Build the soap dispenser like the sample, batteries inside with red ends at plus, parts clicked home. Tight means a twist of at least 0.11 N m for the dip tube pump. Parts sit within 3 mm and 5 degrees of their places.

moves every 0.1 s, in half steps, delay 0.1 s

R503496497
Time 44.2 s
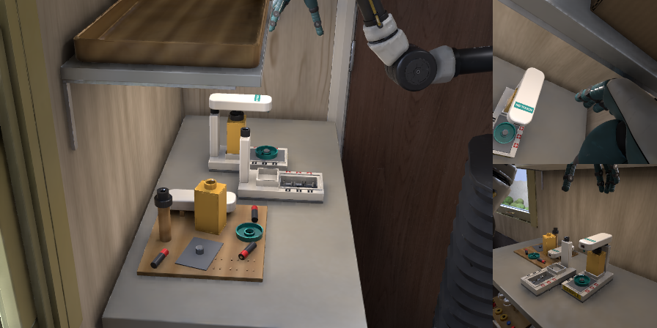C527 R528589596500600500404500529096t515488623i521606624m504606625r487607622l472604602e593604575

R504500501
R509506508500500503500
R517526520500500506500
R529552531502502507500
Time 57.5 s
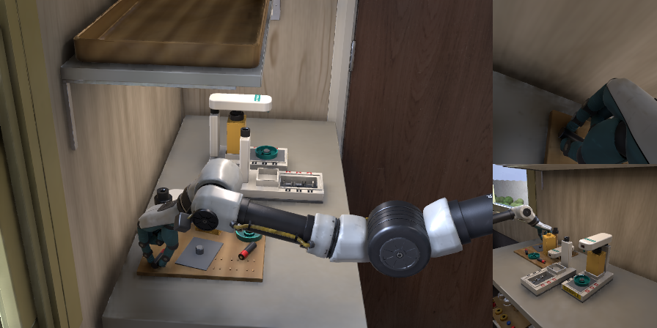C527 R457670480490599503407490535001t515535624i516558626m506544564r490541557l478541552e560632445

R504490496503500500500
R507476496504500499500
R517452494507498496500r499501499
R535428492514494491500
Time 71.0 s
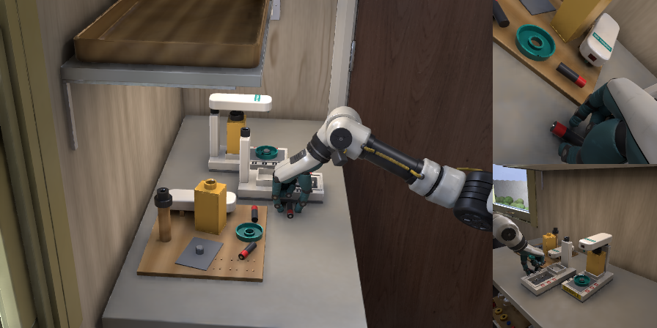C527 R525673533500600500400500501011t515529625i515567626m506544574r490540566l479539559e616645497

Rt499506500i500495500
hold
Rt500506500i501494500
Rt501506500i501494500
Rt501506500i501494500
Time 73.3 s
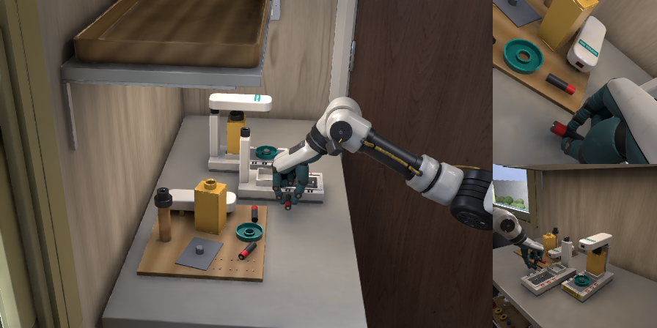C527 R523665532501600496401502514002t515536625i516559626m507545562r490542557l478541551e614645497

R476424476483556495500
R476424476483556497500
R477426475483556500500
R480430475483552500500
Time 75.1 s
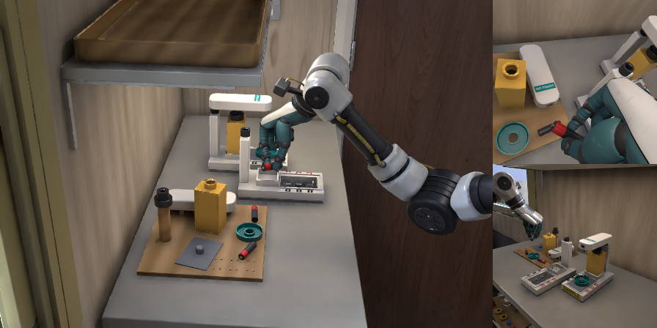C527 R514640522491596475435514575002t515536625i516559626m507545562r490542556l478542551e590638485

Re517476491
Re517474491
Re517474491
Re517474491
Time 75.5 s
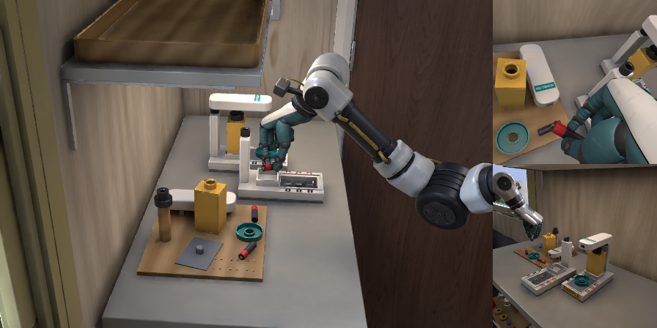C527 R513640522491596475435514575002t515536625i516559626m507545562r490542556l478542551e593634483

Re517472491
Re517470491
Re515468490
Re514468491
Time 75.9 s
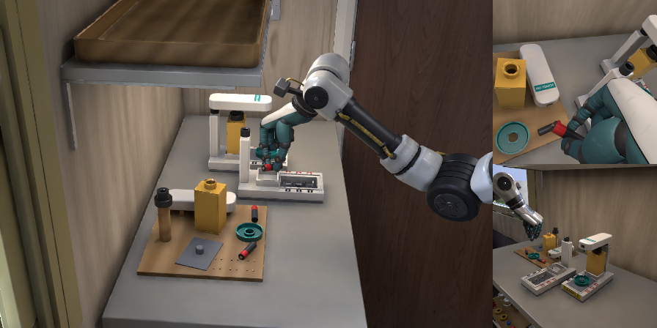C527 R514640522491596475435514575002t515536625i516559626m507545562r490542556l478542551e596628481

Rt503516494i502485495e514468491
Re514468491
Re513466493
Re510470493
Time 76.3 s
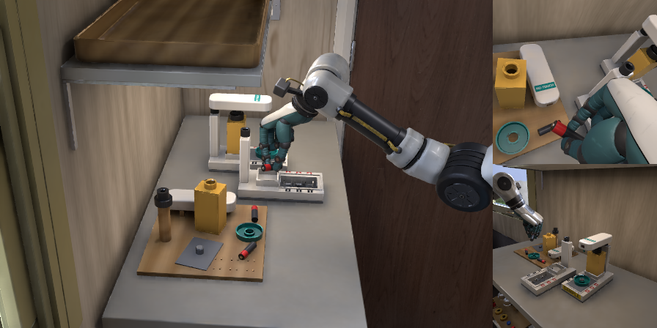C527 R513640522491596475435514575001t515536624i516560626m507545562r490542556l478542551e598622479

Re507476496
R503498497e506484497
Re504488499
R501492499
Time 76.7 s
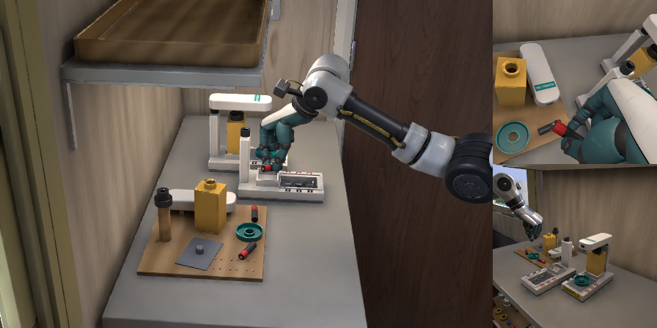C527 R514640522491596475435514575001t515536624i515560626m507545562r490542556l478542551e600617477

hold
hold
B500498502
B501491509
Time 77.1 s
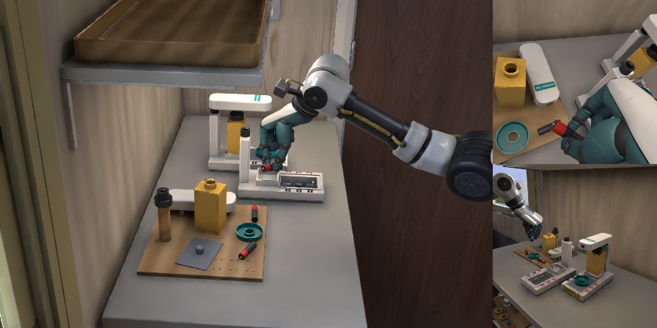C527 R514640522491596475435514575001t515536624i515560626m507545562r490542556l478542551e600616477

B503479521
B504467532
B505461538
B506460538
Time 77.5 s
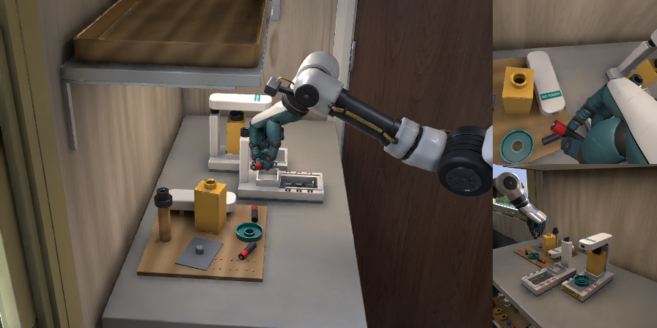C527 R505639523493596475430513570001t515536624i515560626m507545562r490542556l478542551e593616487

B505466533
B503475524
B501488512
hold
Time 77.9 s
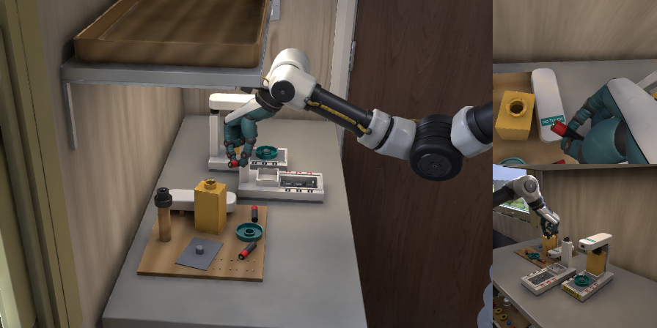C527 R494641527496596473424514564001t515536624i515560626m507545562r490542556l478542551e587616495

hold
hold
hold
hold
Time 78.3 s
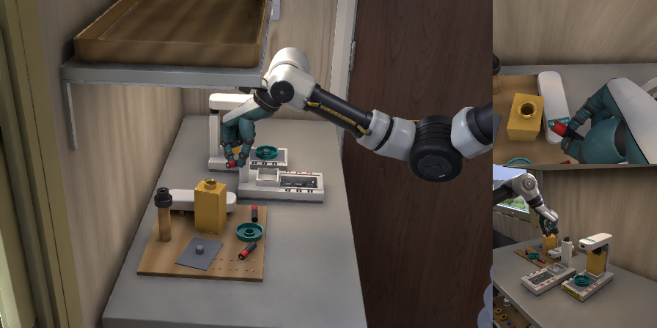C527 R495639524495596474424513564001t515536624i515560626m507545562r490542556l478542551e587616495

hold
hold
hold
hold
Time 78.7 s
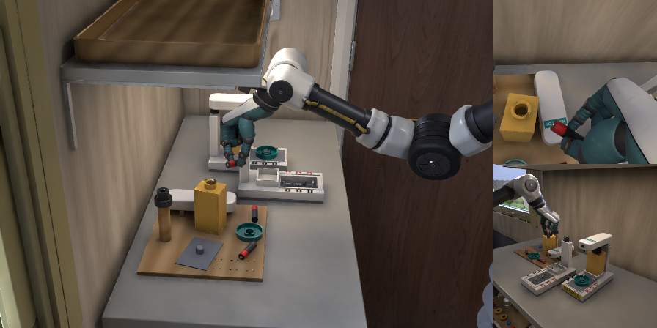C527 R495640526495596474424514564001t515536624i515560626m507545562r490542556l478542551e587616495

hold
R506498503500508500500
R511502508499520499500
R520506514497534497500
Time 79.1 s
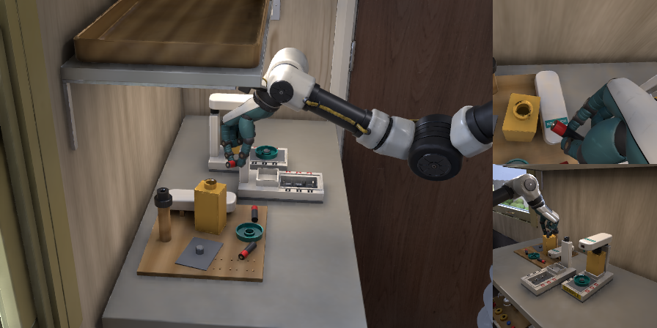C527 R495640526495596474425514565001t515536624i515560626m507545562r490542556l478542551e587616495

R527510518496546496500t501516495i503484494
R530510521494554494500
R530510521494558494500
R530512524494558497500
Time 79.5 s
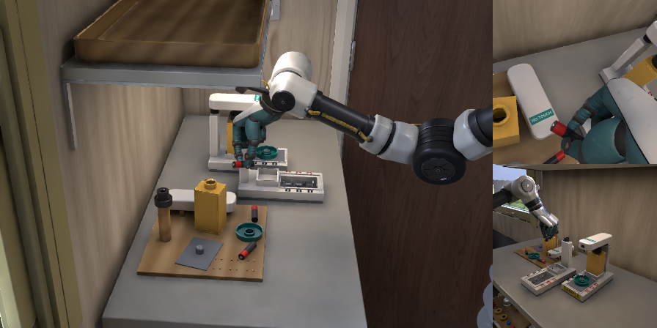C527 R500643530488596473454519587001t515536625i516559626m507545562r490542556l478542551e589618494

R530514524494558497500
R531514522494558497500
R530512521493556499500
R530512521493558499500
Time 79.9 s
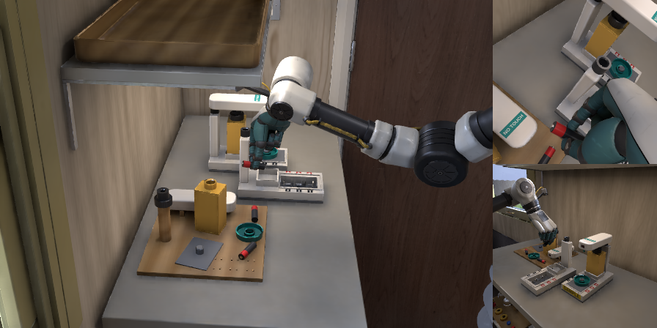C527 R505646535480595475488523597001t514536625i516559626m507545562r490542556l478542551e590619494

R531512522493558499500
R531512522493558502500
R533512523493558502500
R533512521493558502500
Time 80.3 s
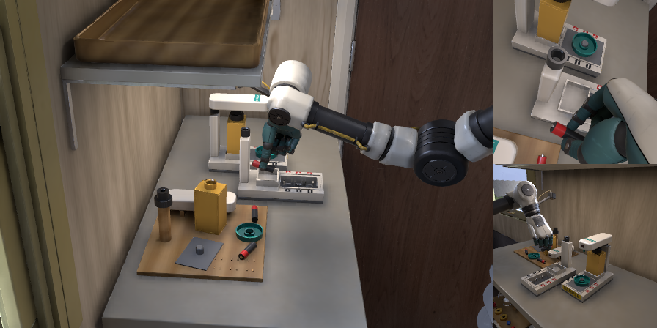C527 R511650541469593481533529590001t514536625i516559626m507545562r490542556l478542551e590618495

R533510521494558503500
R531512519494558503500
R531512519493556504500
R530512521494558506500t503516494i502485495
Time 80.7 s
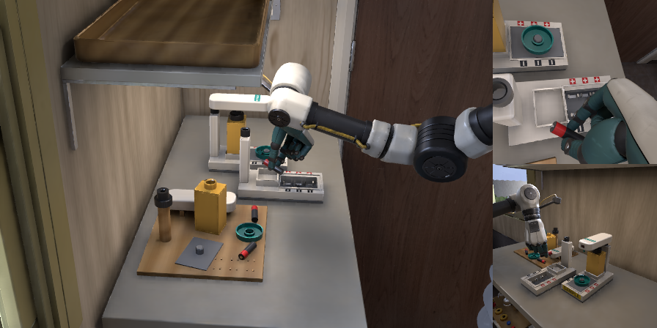C527 R517653545463592490562533571001t514536625i516559626m507545562r490542556l478542551e590617496

R527512521494558506500
R526514519497556506500
R523514519497556506500
R522514518497556506500
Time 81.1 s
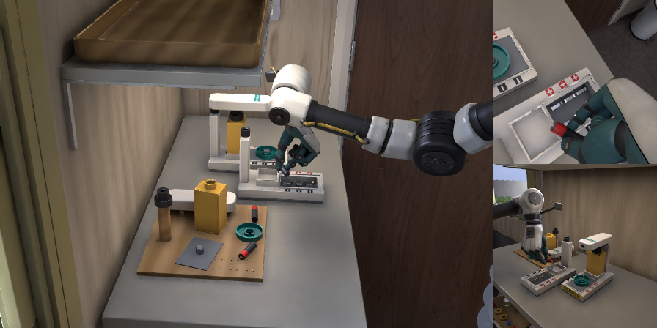C527 R523657551457590505586539534001t515536624i516560626m507545562r490542556l478542551e590615500

R517514517499550507500
R513514513500538506500
R510512507500524503500
hold
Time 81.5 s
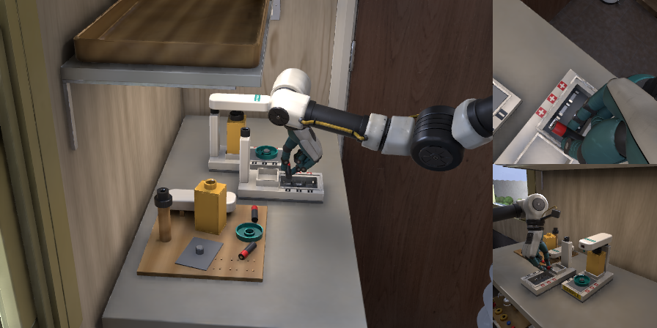C527 R526661555457589518590543505001t515536624i516560626m507545562r490542556l478542551e590614501

hold
R503496497500500500500
hold
R501496499
hold
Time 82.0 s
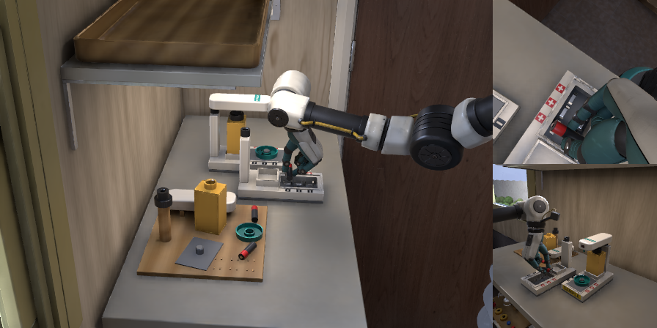C527 R526661556458589519591542503001t515536624i516560626m507545562r490542556l478542551e590614501

hold
R500504497499500501500
R500510497497502503500
R501516499
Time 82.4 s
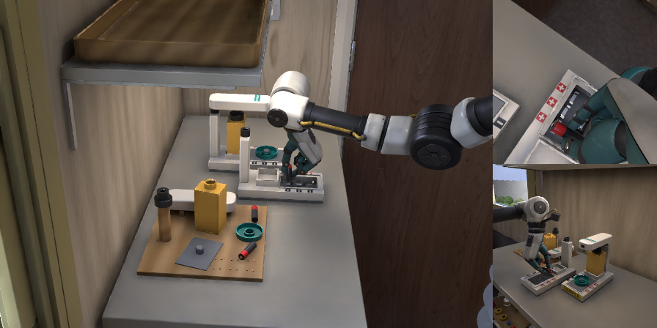C527 R526663556457588519590543502001t515536624i516560626m507545562r490542556l478542551e589613501

R501514499
R503508494497500500500
R501502490494500500500
R501502496486500500500
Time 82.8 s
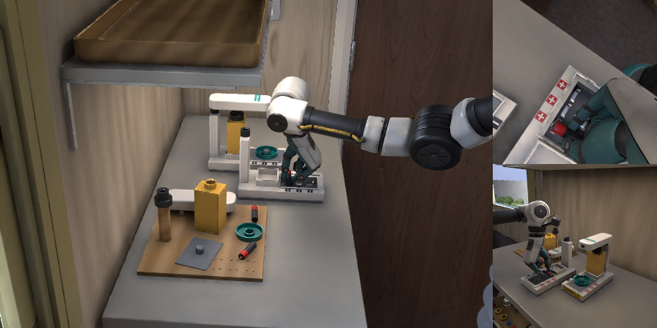C527 R526666555457589517590543500001t515536624i516560626m507545562r490542556l478542551e589613500

R501506501479500502500t502512496i502488496
R501508504476500502500t500504499i500496499
R503506503479500502500t500499500i500501500
Rt500497500i500503500
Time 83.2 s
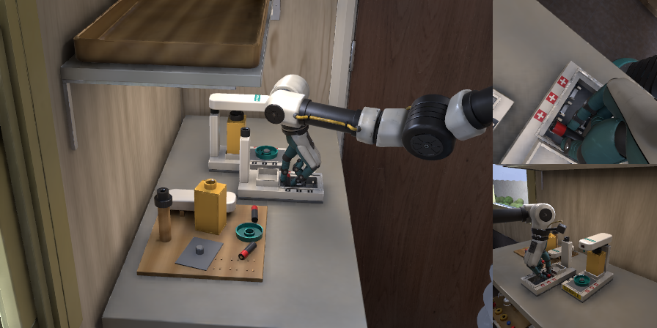C527 R525668556456590503590544494003t515535625i516561626m507545562r490542556l478542551e585608503

R504496499t500496500i500504500
R506486497
R507474498500500500500t500501500i500493499m499498512r500498510l501497509
R508474500t500501500i500492499
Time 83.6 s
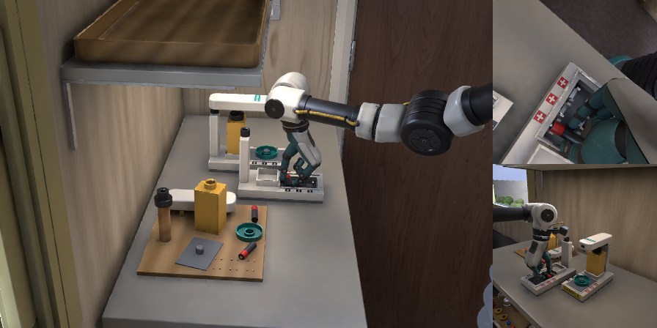C527 R526666555456590502590544493006t515533624i516563626m507544565r490542558l478540553e586608504

R510484498
Ri500495500
Ri500496500
R501498499i500495500
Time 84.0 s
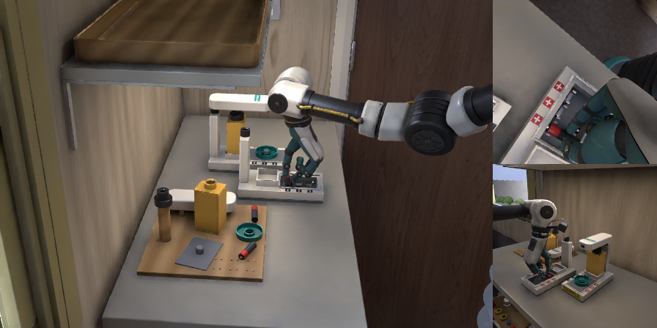C527 R527664556456590501590544493001t515534624i516556626m506543574r490540566l479539560e588608505

R501502499t500503499i500497499
R503508497t501509498i501493497m500500499r500500499l500501498
R503512497t500505500i500498500m501500500r500500501l500501500
R503514497i499503501r500500501
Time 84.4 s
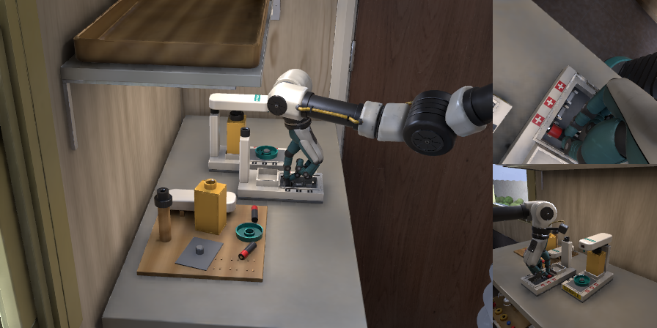C527 R527666556456590501590544493000t515538624i517550625m506543574r490540565l479539559e587608505

R501514496m500500501r500500501l500500501
R500518494t501505499i501496499m499500500r500500499l500500499
R499522496t501508497i501491497m500500497r500500497l500500497
R499518496t501506498i501493498
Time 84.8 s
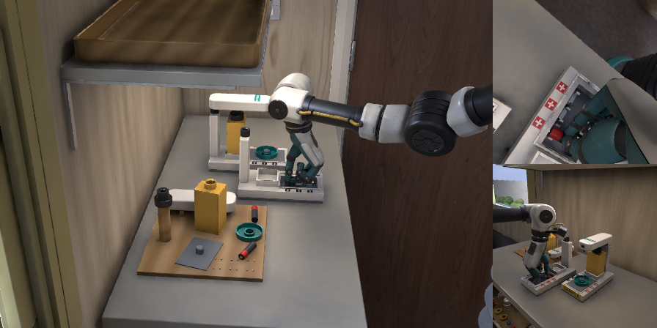C527 R527668556456590502589544493000t514539624i517551625m506543574r490540566l478539559e587608505

Rm500500497r500500497l501500497
Rm500500497r500500497
hold
R497514494
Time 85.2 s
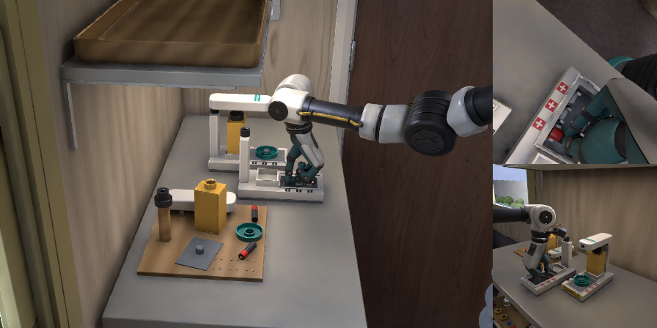C527 R528668556456590502589544493000t514538624i517550625m506543570r490540562l479539556e586608504

R497510494i501495498r500501500
R497500494t501503499i500500499m500500502r500500502l500500501
R497492494t501493500i499512500m500500505r499501503l500500503
R497484494499498499500t500491500i498514500r499501503l500500504
R494470489500486497500t500489501i498514500m500500502r500500502l500500502
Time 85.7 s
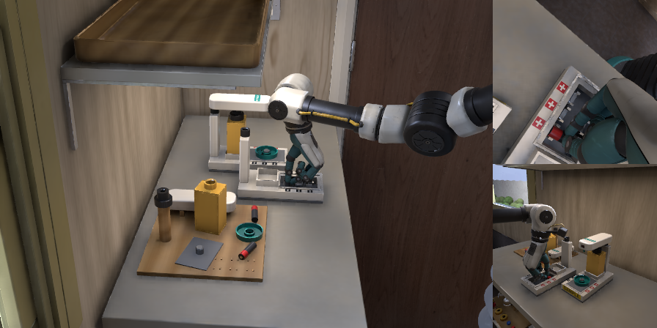C527 R527668556456590501589544493000t515538624i516553625m506543571r490541563l479539557e587608505

R491454478501466496500t500494500i499507500m500500501l500500501
R487452465501450493500t500498500i500502500r500499501
R484464462503442491500
R480476461504440493500
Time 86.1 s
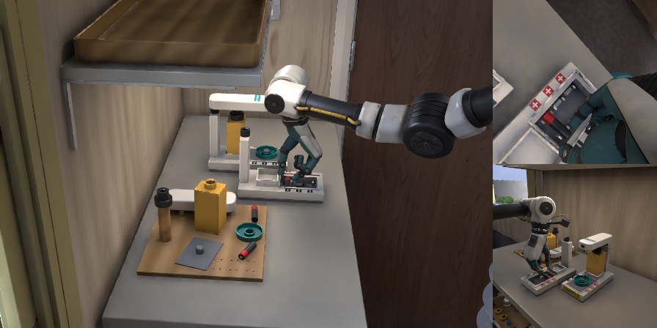C527 R525660551461591491590540517011t515528624i515565625m506543574r490540565l479539559e585609502

R479484458506438491500
R479488455506440491500
R478492451506440491500
R476496447507438493500
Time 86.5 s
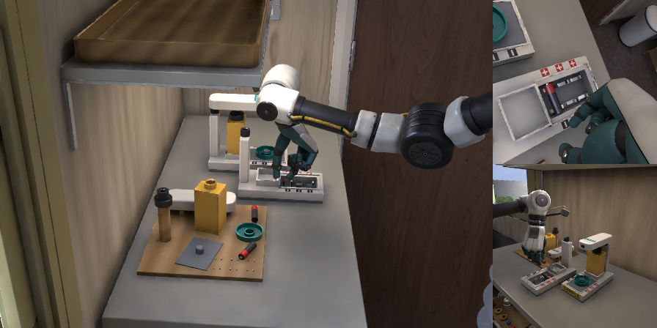C527 R520658542473594479576534555011t515528624i515565625m506543574r490540566l479539559e583613495

R476500444508438494500
R476502441508438494500
R478504442510440496500
R476502441511440497500
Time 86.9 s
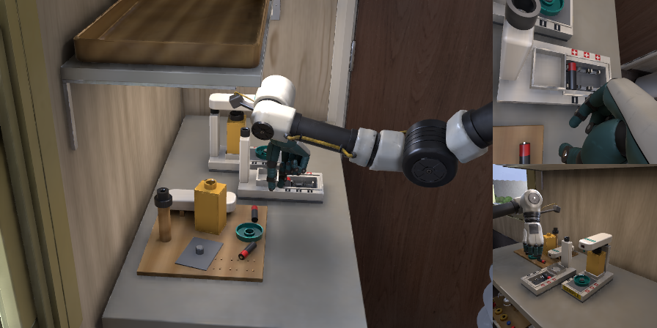C527 R516658532486596476550528582011t515528624i515565625m506543574r490540566l479539559e583617488

R478502442511440497500
R479500441510440498500
R479500441511440500500
R481498442510438501500
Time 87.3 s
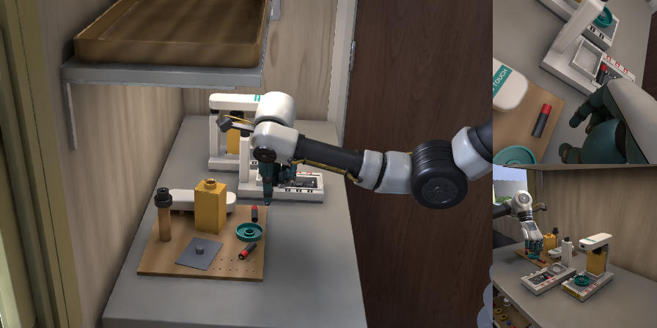C527 R511659519500598481505519598011t515528624i515565625m506543574r490540566l479539559e586623476

R482498441510438501500
R482496441510440504500
R482496441510440504500
R482496444510440507500
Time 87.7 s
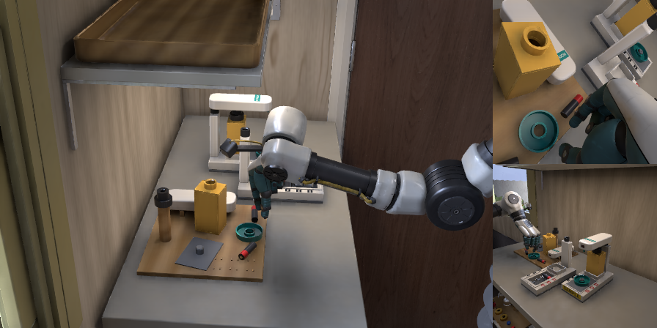C527 R507660509505599488467513594011t515528624i515565625m506543574r490540566l479539559e589627469

R483498442509440508500
R483500442507440507500
R484500445507444507500
R485502455504454507500
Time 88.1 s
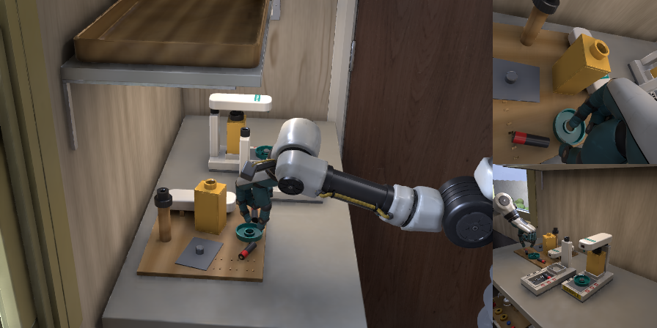C527 R504660497504600497430505572011t515528624i515565625m506543574r490540566l479539559e594631462

R492506470503468506500
R497504483501482504500
hold
hold
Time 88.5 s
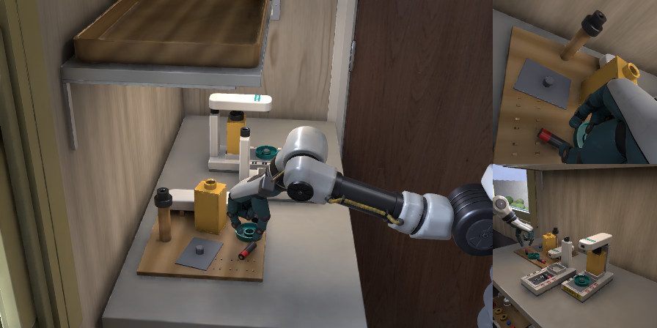C527 R501661491500600500415500552011t515528624i515565625m506543574r490540566l479539559e597632460

hold
R501508499500500500500
R501522499
R501532499
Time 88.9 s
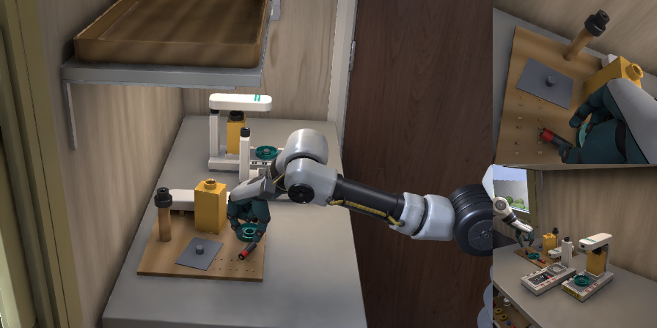C527 R501663491500600500414500551011t515528624i515565625m506543574r490540566l479539559e597632460

R501534499
R501528499
R503518497
hold
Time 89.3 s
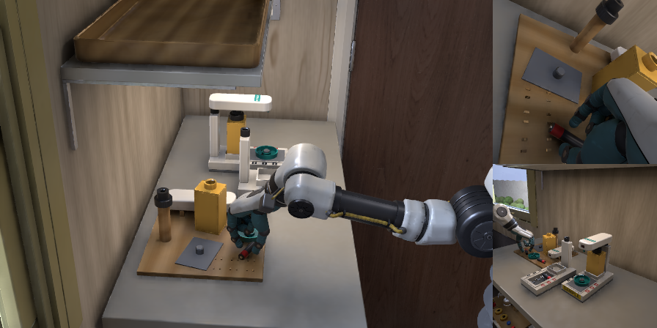C527 R501670491500600500414500551011t515528624i515565625m506543574r490540566l479539559e599633460

hold
hold
R501498499t500505500i500497500
hold
Ri500497500
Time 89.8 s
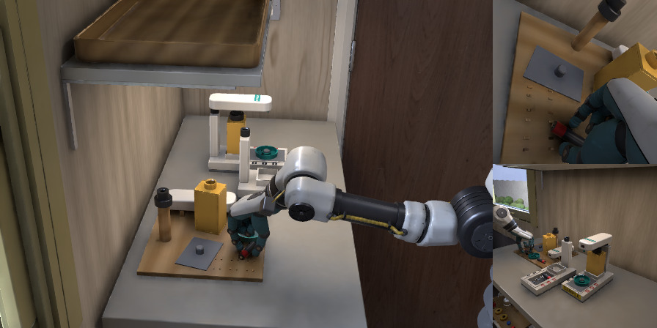C527 R501671491500600500414500551007t515532624i515563625m506543574r490540566l479539559e599633460

Rt500504500i500496500
hold
Rt500504500i500496500
Rt500502499i500497499
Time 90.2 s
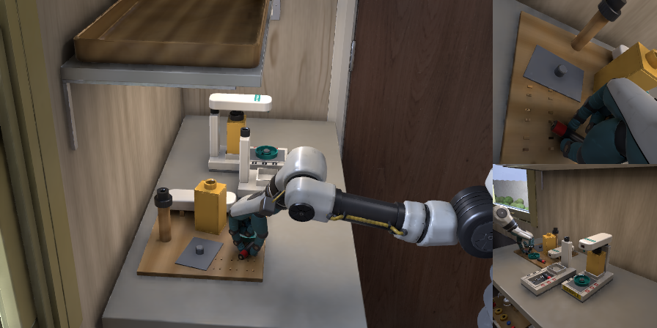C527 R501671491500600500414500551003t515534624i515561625m506543574r490540566l479539559e599633460

Rt501508497i501492497m500500498r500500498l500500498
Rt501513495i502487495m500500497r500500497
Rm500500497l501500497
Rt501513496m500500497r500500497
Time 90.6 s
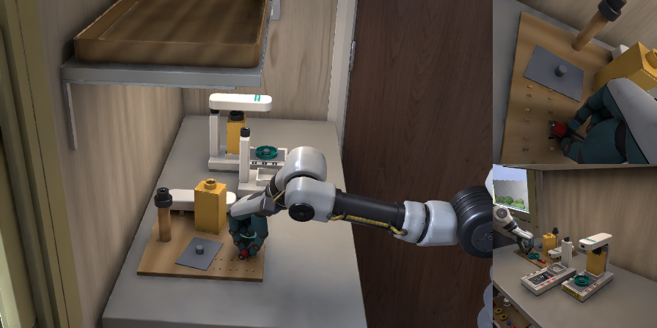C527 R501671491500600500414500551001t515535624i516559625m506543572r490540563l478539557e599633460

Rm500500497r500500497l501501498
Rm500500497l501501498
R500496497m500500497r500500497l500500498
Rm500500497l500500498
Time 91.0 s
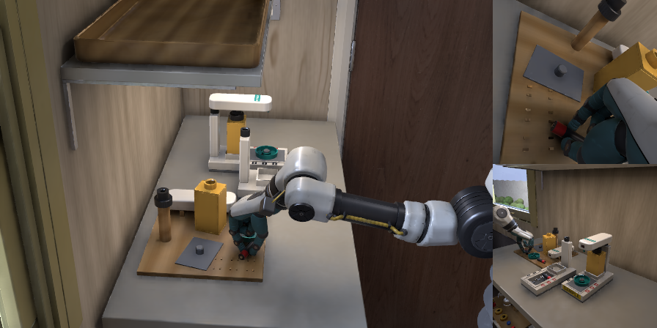C527 R501671491500600500414500551001t515535624i516559625m507544568r490540560l479540554e599633460

hold
Rm500500497r500501498l500501498
hold
hold
R504484504500506497500t502513496m500501498r500501499l500501499
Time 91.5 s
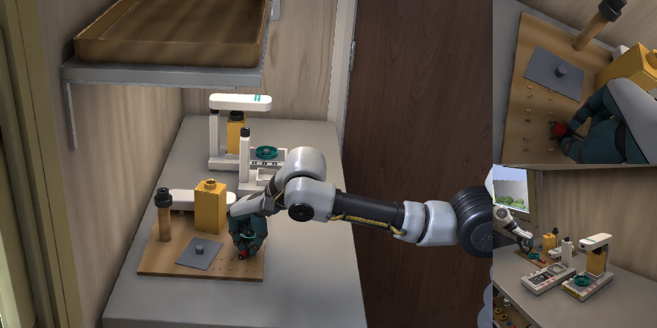C527 R501671491500600500414500551001t515535624i516559625m507544564r490541557l478541552e599633460

R507470513499516496500
R509462528498534493500
R513464538496548490500r499501499
R518468548494556489500
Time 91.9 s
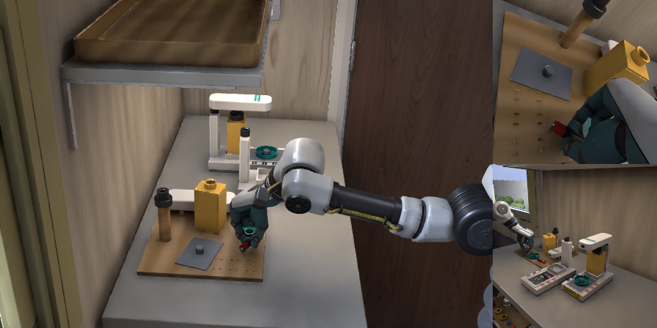C527 R502666494503600499421503561002t515535624i516559625m507545563r490542557l478542551e597632461

R519474552493560487500
R519480552493560487500
R521480553491560489500
R524484553491560492500
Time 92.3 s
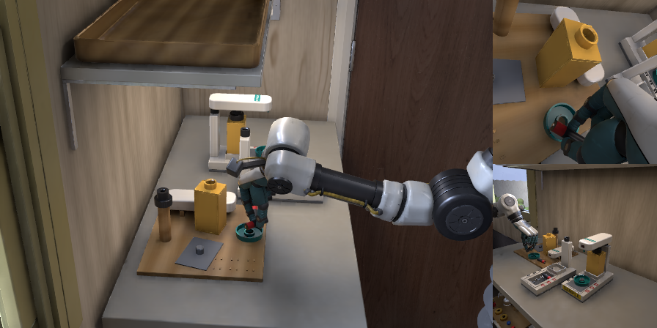C527 R506662504509599491454512588002t515535624i516559625m507545563r489542556l478542551e589627466

R528486555491562492500
R529488556490562493500
R526488556489560495500
R525488563489560497500
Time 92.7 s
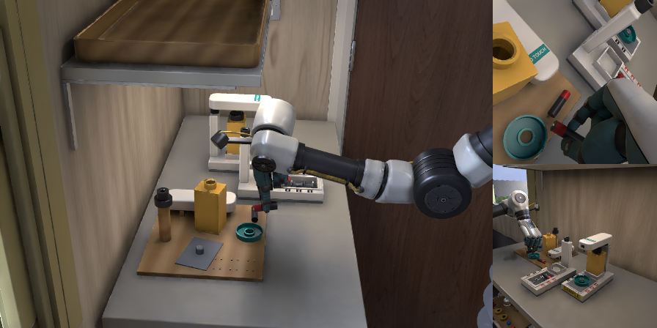C527 R511659515508598480496521598002t515535624i516559625m507545563r489542556l478542551e583622475

R525488566489560497500
R524488567487560499500
R521488570486560500500
R521490570486560503500
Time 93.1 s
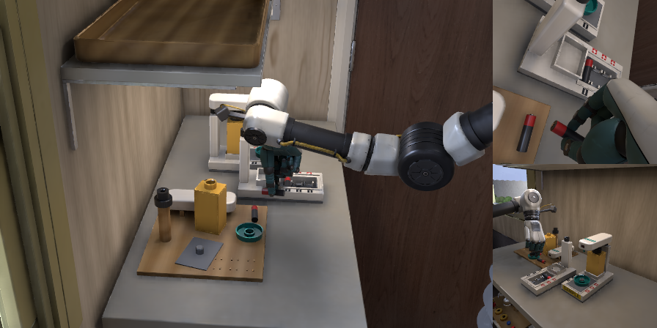C527 R515658529499595469538529588002t515535624i516559625m507545563r489542556l478542551e579614486

R522490569487560504500
R524492562489560506500
R525492555489560506500
R529496548490560504500
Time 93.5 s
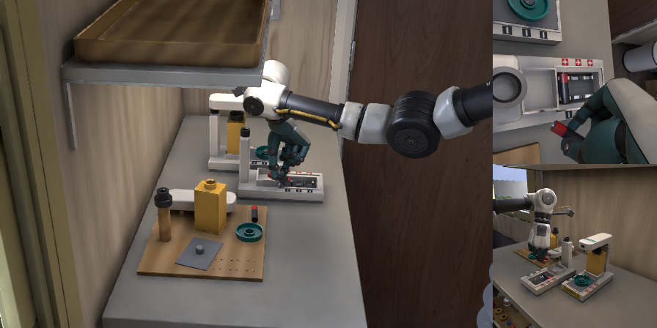C527 R519657543481592464570538560002t515535624i516559625m507545563r489542556l478542551e577604498

R533498538494560503500
R539504526496562501500
R540506519494560500500
R543508513494558500500
